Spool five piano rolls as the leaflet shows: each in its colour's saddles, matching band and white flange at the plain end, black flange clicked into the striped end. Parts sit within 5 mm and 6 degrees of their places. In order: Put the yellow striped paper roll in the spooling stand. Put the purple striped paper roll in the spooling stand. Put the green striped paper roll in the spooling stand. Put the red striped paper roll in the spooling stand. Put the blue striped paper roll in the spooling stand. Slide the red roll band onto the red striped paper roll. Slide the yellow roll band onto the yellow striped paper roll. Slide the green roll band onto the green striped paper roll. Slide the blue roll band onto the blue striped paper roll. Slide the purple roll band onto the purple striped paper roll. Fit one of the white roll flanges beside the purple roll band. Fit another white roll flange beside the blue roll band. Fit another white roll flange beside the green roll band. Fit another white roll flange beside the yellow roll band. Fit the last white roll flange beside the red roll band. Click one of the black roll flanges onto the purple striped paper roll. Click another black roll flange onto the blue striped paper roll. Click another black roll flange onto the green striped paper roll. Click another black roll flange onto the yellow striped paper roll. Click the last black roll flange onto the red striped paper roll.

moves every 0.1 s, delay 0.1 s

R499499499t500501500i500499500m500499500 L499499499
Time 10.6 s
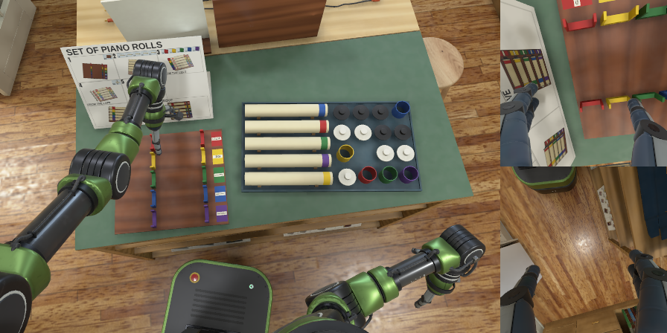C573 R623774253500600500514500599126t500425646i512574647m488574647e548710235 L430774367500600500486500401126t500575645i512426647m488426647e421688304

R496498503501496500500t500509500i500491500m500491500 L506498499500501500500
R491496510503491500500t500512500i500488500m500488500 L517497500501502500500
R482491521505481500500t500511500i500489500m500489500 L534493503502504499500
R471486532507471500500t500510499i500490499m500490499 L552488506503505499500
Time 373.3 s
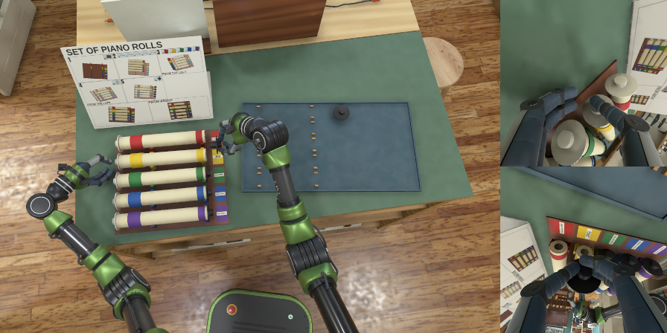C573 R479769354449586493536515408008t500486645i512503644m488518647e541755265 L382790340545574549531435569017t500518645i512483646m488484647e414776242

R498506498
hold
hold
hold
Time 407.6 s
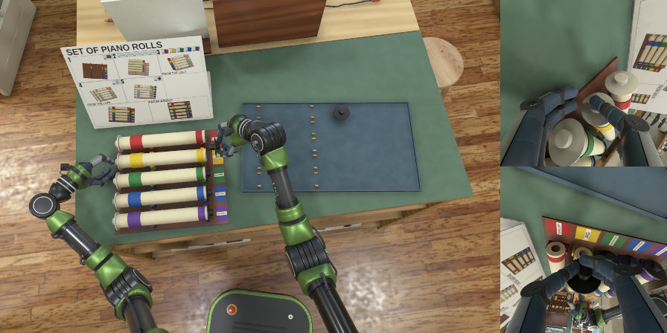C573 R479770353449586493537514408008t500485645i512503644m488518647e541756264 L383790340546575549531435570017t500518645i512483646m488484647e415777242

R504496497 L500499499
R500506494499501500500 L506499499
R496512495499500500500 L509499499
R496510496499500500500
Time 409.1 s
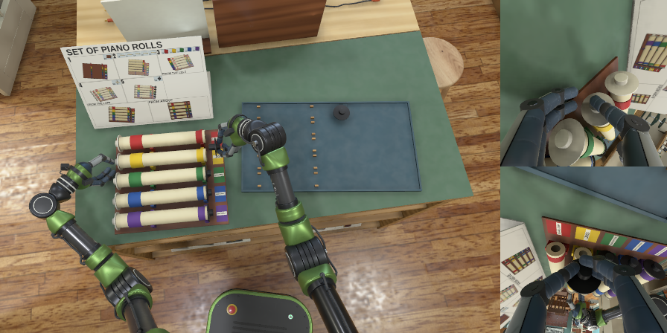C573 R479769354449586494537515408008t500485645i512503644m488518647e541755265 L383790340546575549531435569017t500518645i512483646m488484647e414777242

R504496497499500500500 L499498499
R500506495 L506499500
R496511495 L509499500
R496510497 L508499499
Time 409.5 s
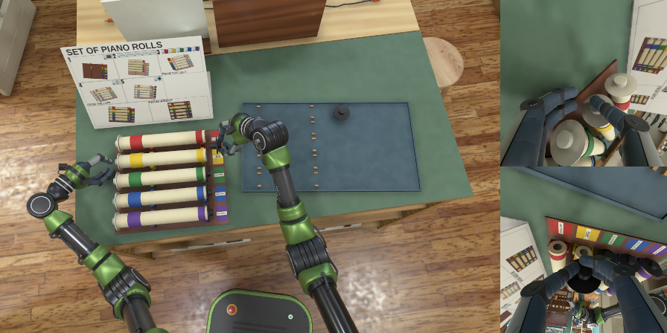C573 R479769353449586493537514408008t500485645i512503644m488518647e541755265 L383790340546574549531435569017t500518645i512483646m488484647e414776242

hold
hold
hold
hold
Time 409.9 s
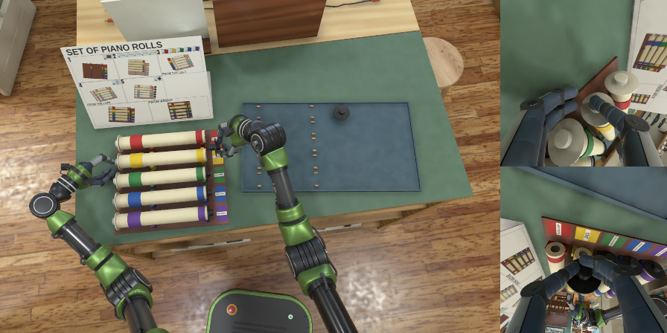C573 R478772353449586493537514408008t500485645i512503644m488518647e541756264 L384790340546574549531435570017t500518645i512483646m488484647e415777242

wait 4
R503490502501500500500 L495498499
R506483504502500501500 L490498498
R506486502501500500500 L493498498
R504496497499500500500 L500499498
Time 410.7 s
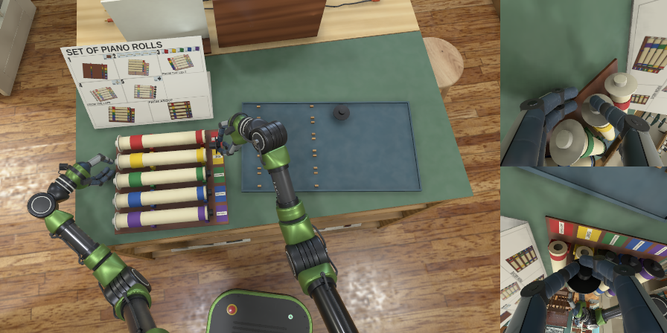C573 R479769354449586494537515408008t500485645i512503644m488518647e541755265 L382790340546574549531435569017t500518645i512483646m488484647e414776242

R499506494 L506499499
R496511495 L509499500
R496510496 L508499500
R498506498
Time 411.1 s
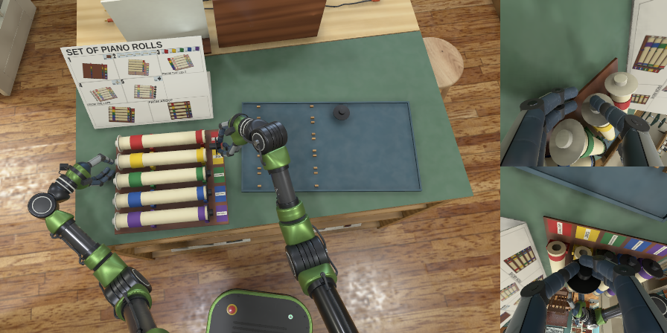C573 R479770353449586493537514408008t500485645i512503644m488518647e541755264 L384790340546574549531435570017t500518645i512483646m488484647e414777242

hold
hold
hold
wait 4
R504490502501500500500 L495499498
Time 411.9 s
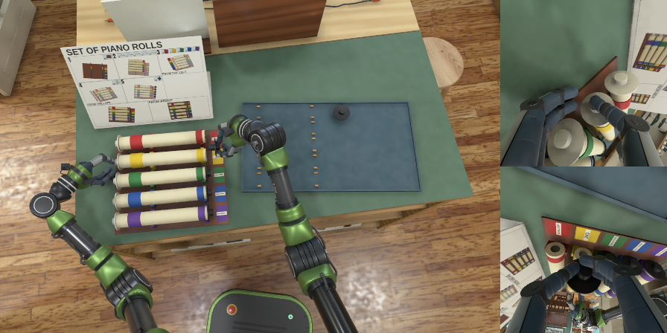C573 R478772353449586493537514408008t500485645i512503644m488518647e541756264 L384790340546574549531435570017t500518645i512483646m488484647e415777242

R506482504502500501500 L490499498
R506485502501500500500 L492498498
R504496497499500500500 L499498498
R499507495 L506499499
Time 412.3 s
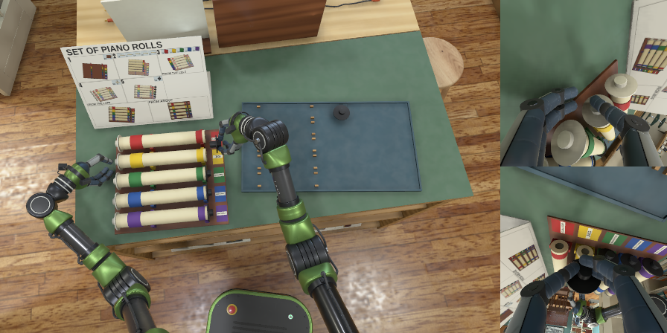C573 R480768354449586494537515408008t500485645i512503644m488518647e541755265 L382790340546574549531435569017t500518645i512483646m488484647e414776242

R496512495 L509499500
R496510496 L508499500
hold
hold
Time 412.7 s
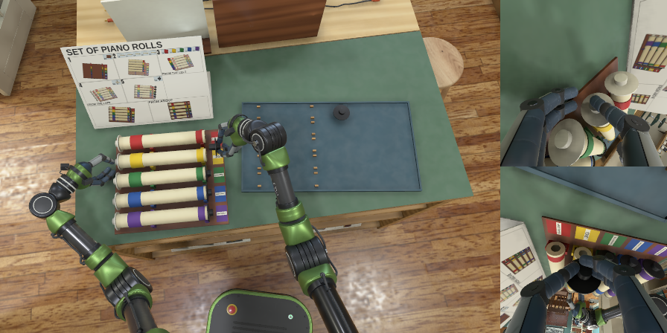C573 R478771353449586493537514408008t500485645i512503644m488518647e541756264 L384790340546575549531435570017t500518645i512483646m488484647e415777242

hold
hold
R501499499
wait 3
R504490502501500500500 L495499498
R506482504502500501500 L490499498
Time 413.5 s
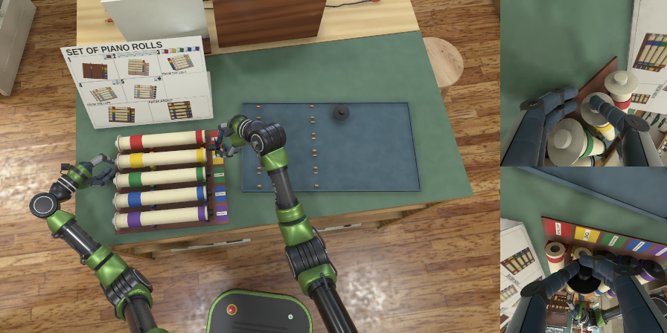C573 R478771353449586493537514408008t500485645i512503644m488518647e541756264 L384790340546574549531435570017t500518645i512483646m488484647e415777242

R506486502501500500500 L492498498
R504496497499500500500 L499498498
R499507495 L506499499
R496512495 L509499500
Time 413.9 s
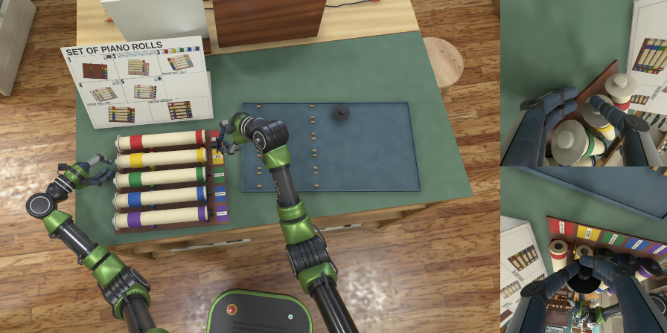C573 R480768354449586493537514408008t500485645i512503644m488518647e541755265 L382790340546574549531435569017t500518645i512483646m488484647e414776242

R496510497 L508499500
hold
hold
hold
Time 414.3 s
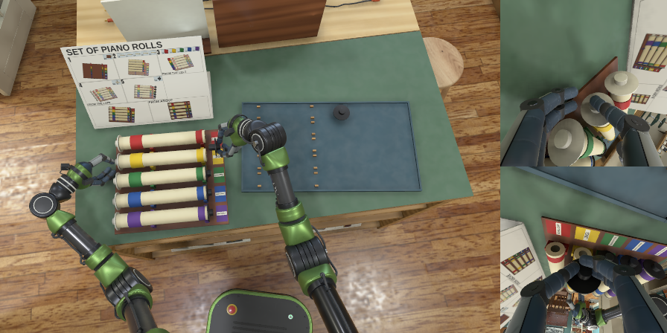C573 R478771353449586493537514408008t500485645i512503644m488518647e541756264 L384790340546574549531435570017t500518645i512483646m488484647e415777242

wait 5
R503490502502500500500 L495499498
R506483504 L490499498
R506486502 L492498498
R504496497499500500500 L499499499
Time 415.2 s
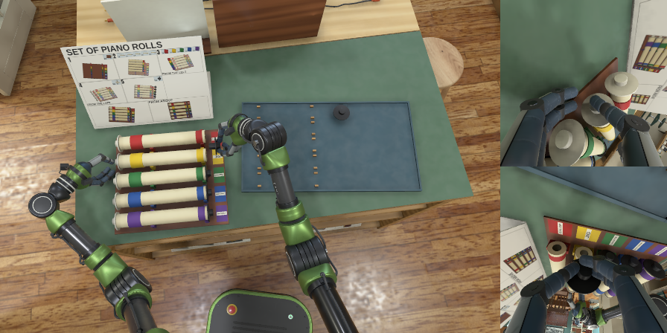C573 R479769354449586494537515408008t500485645i512503644m488518647e541755265 L383790340546575549531435569017t500518645i512483646m488484647e414777242

R499507495 L506499499
R496511495 L510499499
R496510496
L505499499
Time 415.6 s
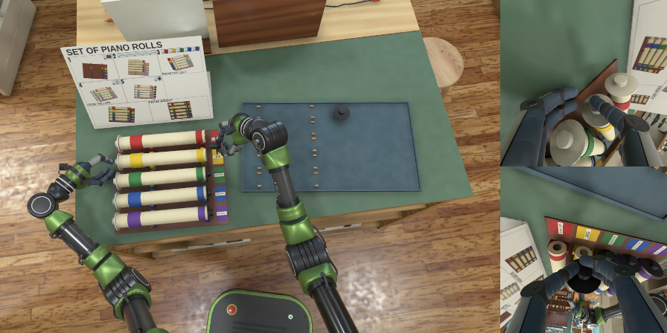C573 R479770353449586493537514408008t500485645i512503644m488518647e541756264 L384790340546575549531435570017t500518645i512483646m488484647e415777242

hold
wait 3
L501498499
hold
hold
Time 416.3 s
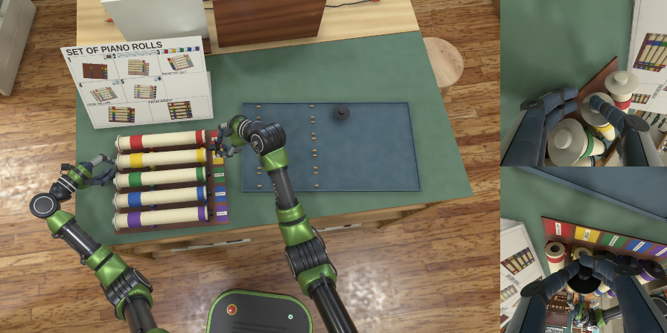C573 R478772353449586493537514408008t500485645i512503644m488518647e541756264 L384790340546574549531435570017t500518645i512483646m488484647e415777242

hold
R503490502501500500500 L495499498
R506483504502500500500 L490499498
R506486502501500500500 L492499498
R504496497499500500500 L499499499
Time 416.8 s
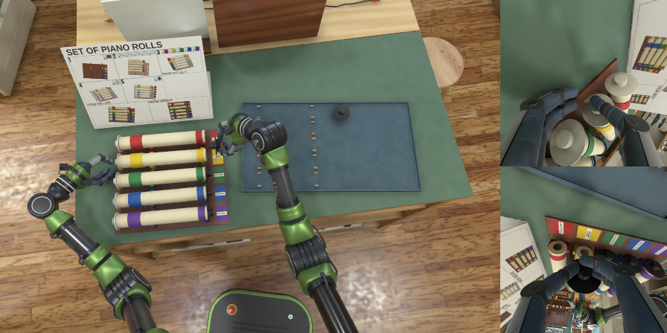C573 R479768354449586494536515408008t500485645i512503644m488518647e541755265 L382790340546574549531435569017t500518645i512483646m488484647e414776242

R500506495 L506499499
R496511496 L509498500
R496510497 L508498499
hold
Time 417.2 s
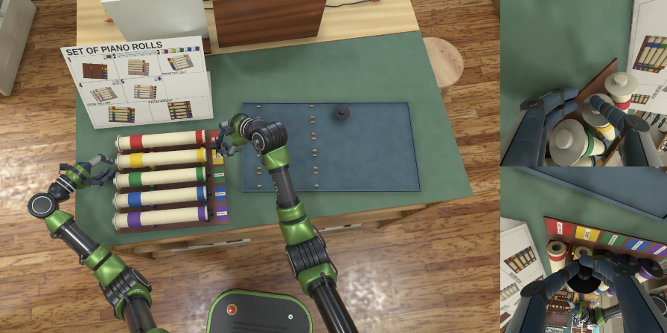C573 R479770353449586493537514408008t500485645i512503644m488518647e541755264 L384790340546575549531435570017t500518645i512483646m488484647e414777242

L503499499
hold
hold
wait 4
R504490502501500500500 L494498498
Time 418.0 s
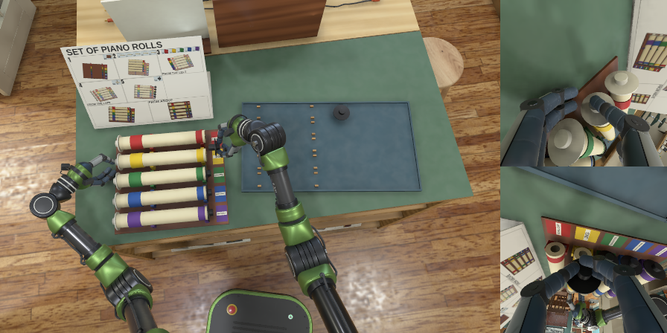C573 R478772353449586493537514408008t500485645i512503644m488518647e541756264 L384790340546574549531435570017t500518645i512483646m488484647e415777242

R506483504502500501500 L490498498
R506486502501500500500 L492498498
R504496497499500500500 L500499499
R499506495 L506499499
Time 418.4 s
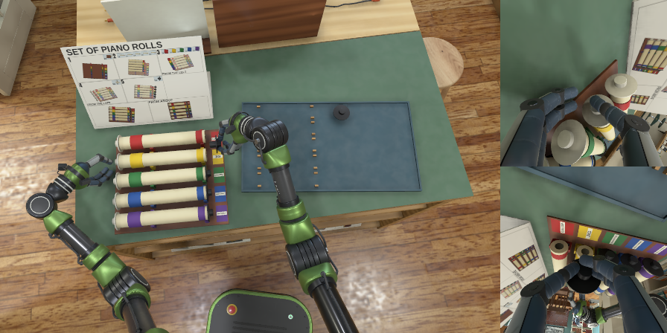C573 R479768354449586494536515408008t500485645i512503644m488518647e541755265 L382790340546574549531435569017t500518645i512483646m488484647e414776242

R496511495 L509499500
R496510497 L508499499
hold
hold
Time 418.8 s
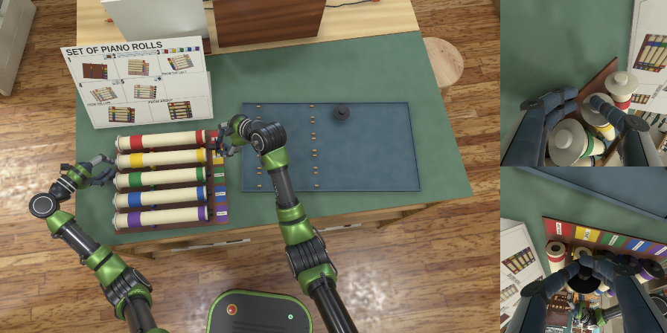C573 R478771353449586493537514408008t500485645i512503644m488518647e541756264 L384790340546575549531435570017t500518645i512483646m488484647e415777242

hold
hold
R501499498
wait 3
R503490502502500500500 L494498499
R506483504 L490498498
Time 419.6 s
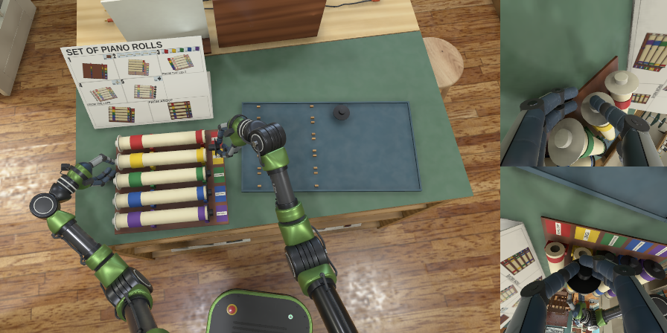C573 R478772353449586493536514408008t500485645i512503644m488518647e541756264 L384790340546574549531435570017t500518645i512483646m488484647e415777242

R506486502 L492498498
R504496497499500500500 L500499499
R500507495 L506499499
R497511495 L509499500
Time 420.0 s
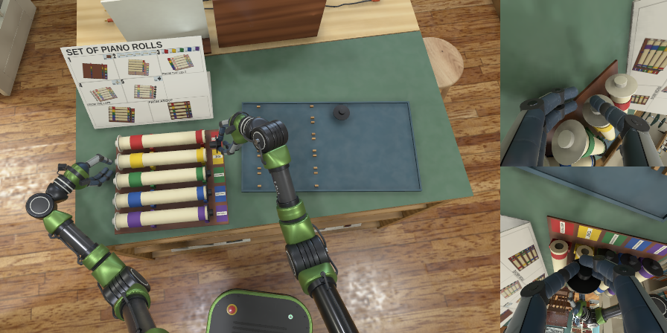C573 R479768354449586494536515408008t500485645i512503644m488518647e541755265 L382790340546574549531435569017t500518645i512483646m488484647e414776242

R496510497 L508499499
hold
hold
hold
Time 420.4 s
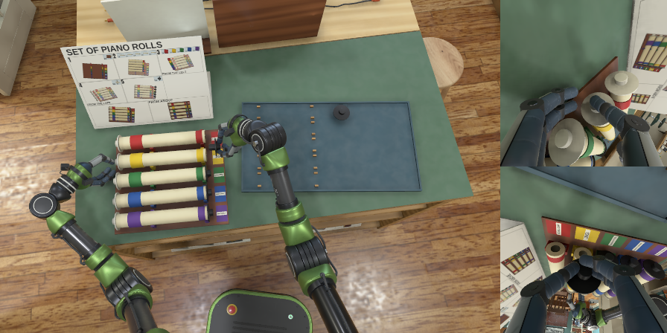C573 R478771353449586493537514408008t500485645i512503644m488518647e541756264 L384790340546575549531435570017t500518645i512483646m488484647e415777242

hold
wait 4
R504489501501500500500 L494499499
R506482504502500501500 L490499498
R506486502501500500500 L492498499
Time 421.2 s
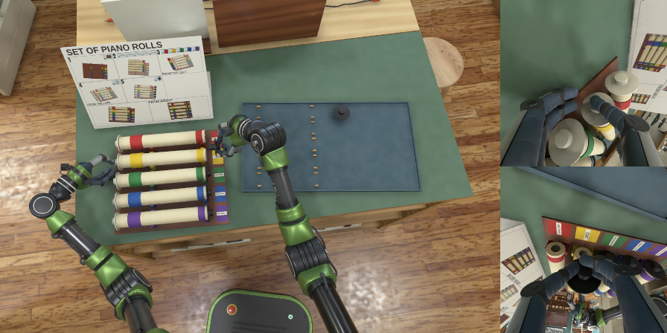C573 R479770353449586493536514408008t500485645i512503644m488518647e541756264 L383790340546575549531435570017t500518645i512483646m488484647e415777242

R504497497499500500500 L500498499
R499507495 L506498499
R496511495 L509499500
R496510497 L508499499
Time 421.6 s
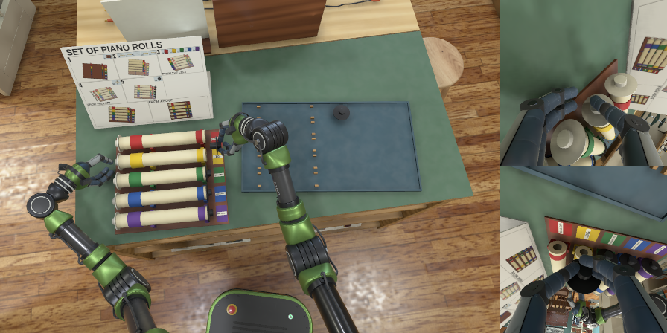C573 R479769353449586493536514408008t500485645i512503644m488518647e541755265 L383790340546574549531435569017t500518645i512483646m488484647e414776242

hold
hold
hold
hold
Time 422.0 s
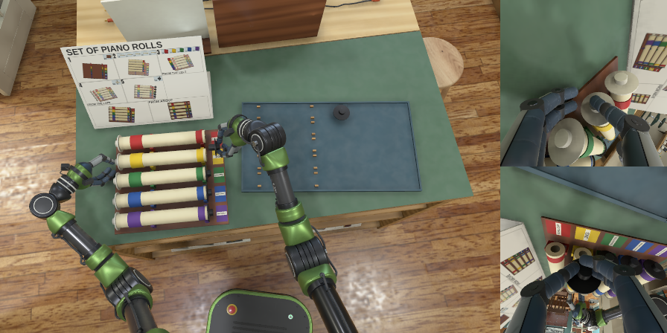C573 R478772353449586493536514408008t500485645i512503644m488518647e541756264 L384790340546574549531435570017t500518645i512483646m488484647e415777242

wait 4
R503489501501500500500 L495499499
R506482504502500500500 L490499498
R506485502 L492498498
R504497497499500500500 L499499499
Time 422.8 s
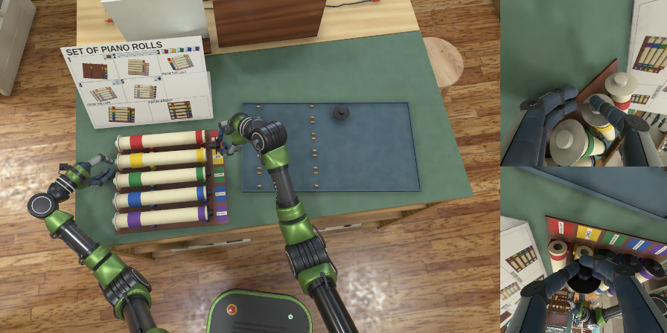C573 R479768354449586494536515408008t500485645i512503644m488518647e541755265 L382790340546574549531435569017t500518645i512483646m488484647e414776242

R500507495 L506499500
R497512495 L509499500
R496510497 L508499499
L505499499
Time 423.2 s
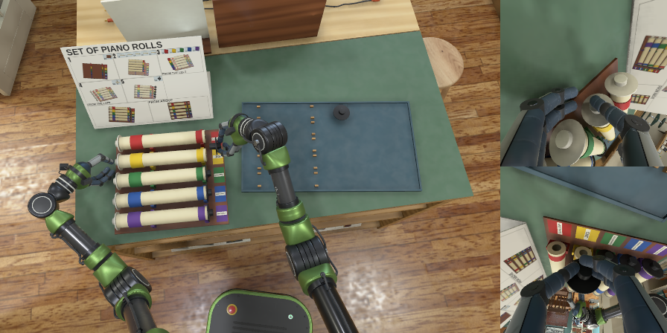C573 R479771353449586493536514408008t500485645i512503644m488518647e541756264 L384790340546575549531435570017t500518645i512483646m488484647e415777242

hold
hold
hold
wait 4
R504490502502500500500 L495498498
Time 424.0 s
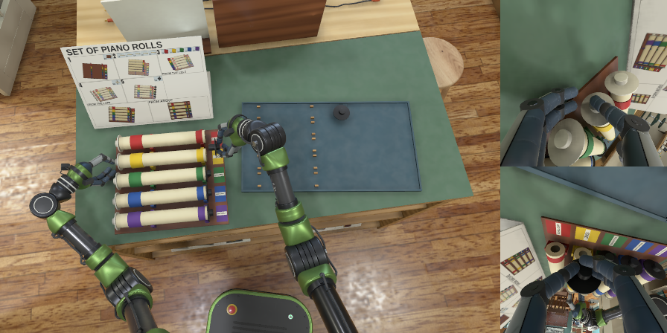C573 R478772353449586493536514408008t500485645i512503644m488518647e541756264 L384790340546574549531435570017t500518645i512483646m488484647e415777242

R506483504 L490498498
R506486502 L493498498
R504496497499500500500 L500499499
R500507494 L506499499
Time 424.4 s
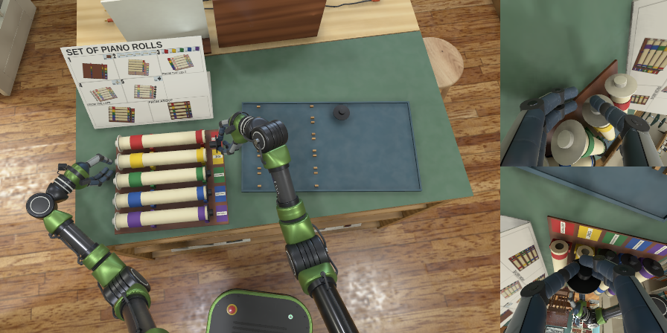C573 R479768354449586494536515408008t500485645i512503644m488518647e541755265 L382790340546574549531435569017t500518645i512483646m488484647e414776242

R497511495 L509499500
R496510497 L508499499
hold
hold
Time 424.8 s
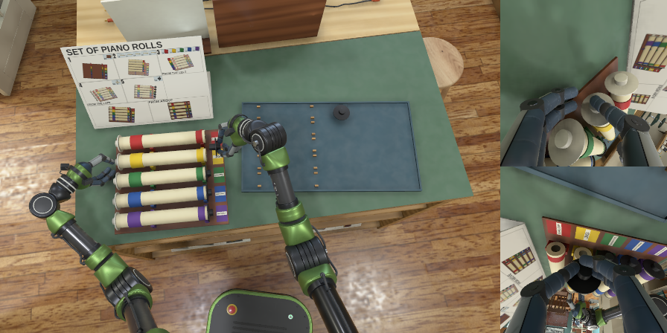C573 R478771353449586493536514408008t500485645i512503644m488518647e541756264 L384790340546575549531435570017t500518645i512483646m488484647e415777242

hold
hold
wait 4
R504489501501500500500 L495498499
R506482504502499501500 L490498498
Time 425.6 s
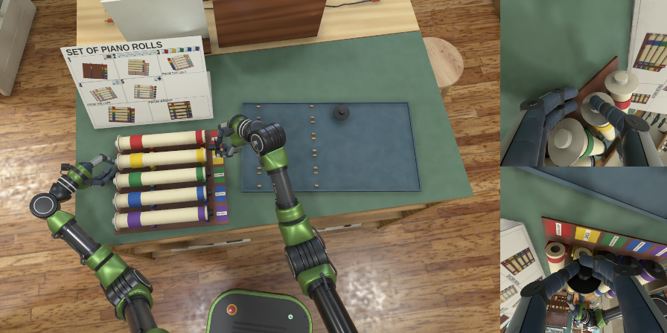C573 R478772353449586493536514408008t500485645i512503644m488518647e541756264 L384790340546574549531435570017t500518645i512483646m488484647e415777242

R506485502501500500500 L492498498
R504497497499500500500 L499499499
R499507494 L506499500
R496512495 L509499500
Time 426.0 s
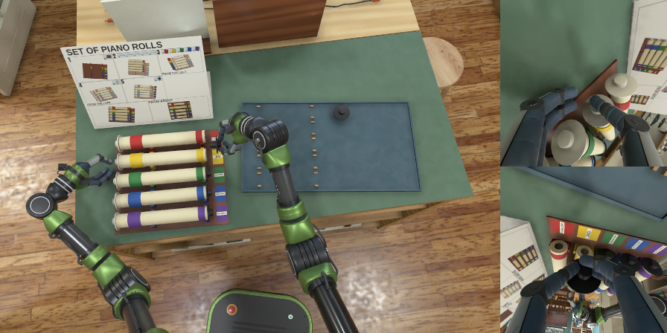C573 R480768354449586493537515408008t500485645i512503644m488518647e541755265 L382790340546574549531435569017t500518645i512483646m488484647e414776242

R496510497 L508499499
hold
hold
hold
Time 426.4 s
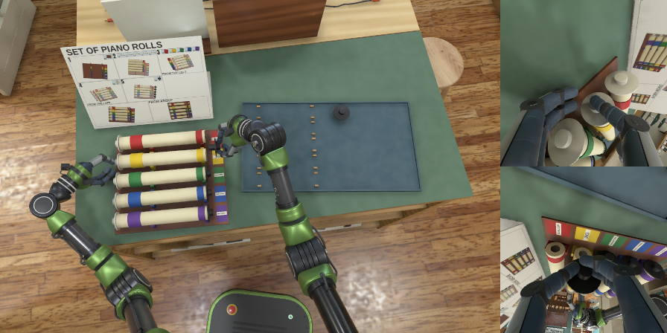C573 R478771353449586493537514408008t500485645i512503644m488518647e541756264 L384790340546575549531435570017t500518645i512483646m488484647e415777242

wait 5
R503489501501500500500 L495498499
R506482504502500501500 L490498498
R506485502501500500500 L492498498
R504497497499500500500 L499499498501500500500
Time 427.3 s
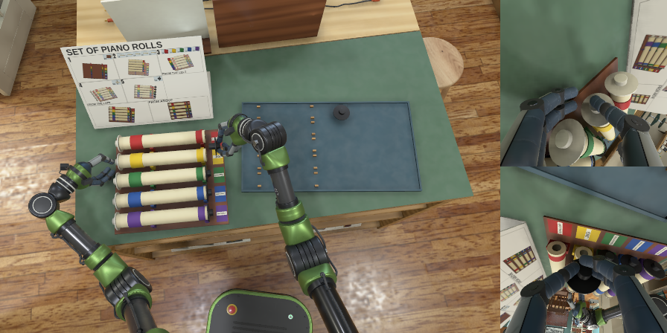C573 R479769354449586494537515408008t500485645i512503644m488518647e541755265 L383790340546575549531435569017t500518645i512483646m488484647e414777242

R499507495 L506499499
R496512495 L509499500
R496510496 L508499500
hold
